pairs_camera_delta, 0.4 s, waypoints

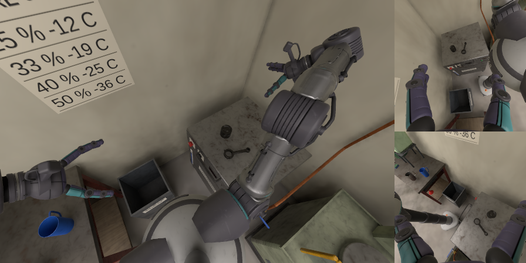R 196 -148 454, -71 20 67, 32 -76 56, 83, tips 0 -73 79, 8 72 81, -8 72 81. L -181 70 294, 58 -4 82, 34 92 -19, 83, tips 0 50 96, 8 -49 97, -8 -49 97. Camera 1954, 0 -52 -85

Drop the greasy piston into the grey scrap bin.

R: position x=+0 y=+5 z=+9 thumb thumb_x=+0 thumb_y=+0 thumb_z=+0 index index_x=+0 index_y=+1 index_z=-1 middle middle_x=+0 middle_y=+1 middle_z=-1 | L: position x=+0 y=+5 z=+9
